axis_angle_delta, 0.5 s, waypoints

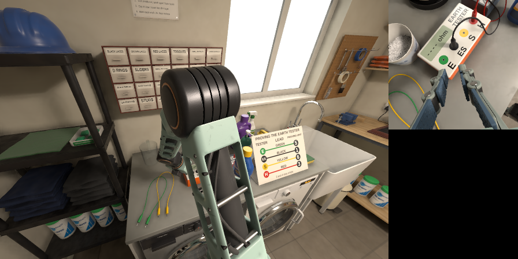R 508 -46 1039, 34 -40 -85, -67 -74 8, 24. Base. Camera 5 104 1605, 82 -29 -49, -34 -94 0

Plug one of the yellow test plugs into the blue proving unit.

position: -0.2 4.6 -2.5; rotation: 0.53 0.81 0.24 34.7
base: 0.0 0.0 0.0
